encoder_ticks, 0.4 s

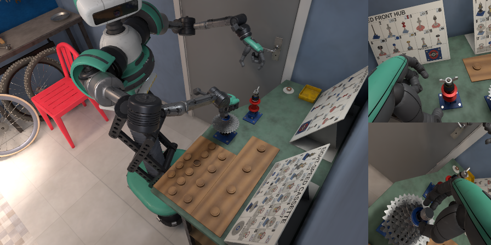R joints 100 34 -120 100 108 -28 -22, 444 -6 169, 1 2 -100, 27 96 2, 29, tips 15 25 124, 24 69 125, 6 69 125, -10 41 66, -22 39 59. L joints 38 52 -26 101 73 -68 23, 525 214 271, -8 -42 -90, -98 19 -1, 40, tips 15 -9 117, 15 -85 118, 6 -43 75, -9 -40 66, -21 -39 60. Torso joints 398. Base. Camera 567 -792 995, -26 62 -74, 95 28 -10
3189,2440,682,3191,3282,1733,1797,29,15,25,124,24,69,125,6,69,125,-10,41,66,-22,39,59,2477,2640,1751,3195,2882,1277,2313,40,15,-9,117,15,-85,118,6,-43,75,-9,-40,66,-21,-39,60,398,0,0,2048

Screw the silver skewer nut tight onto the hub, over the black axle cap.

3272,2405,578,3247,3057,1824,2183,15,15,32,124,24,62,125,6,63,125,-10,41,65,-21,39,59,2473,2639,1750,3194,2880,1282,2312,40,16,-9,117,15,-84,118,6,-43,75,-9,-40,65,-21,-39,60,401,0,0,2048
